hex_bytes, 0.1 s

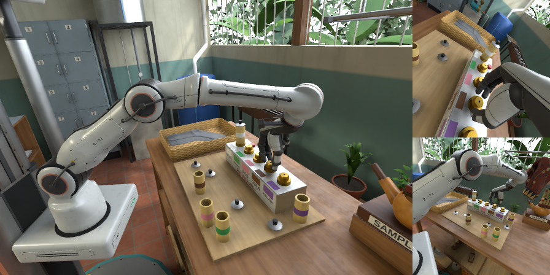R 205 431 697, 0 100 0, -16 0 99, 40, tips 22 36 177, 34 97 178, 9 97 178, -14 57 94, -30 55 84. Base. Camera 568, -3 42 91, 100 7 0

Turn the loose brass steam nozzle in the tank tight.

800800800800800800C367F981F8008007E08008007E0800800800800800800800800800800
